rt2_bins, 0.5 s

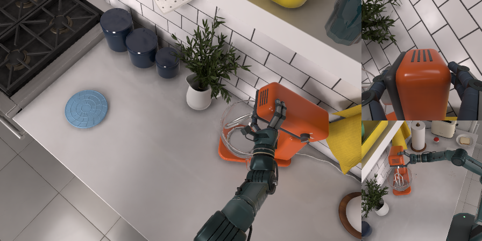R 793 -20 406, 89 46 0, 24 -46 86, 85, tips 0 -54 122, 10 46 123, -10 46 123. Camera 312 -67 1215, 32 26 -91, 63 -78 0

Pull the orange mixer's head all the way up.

0 145 96 159 175 153 131 86 128 128 128 128 128 128 128 128 128
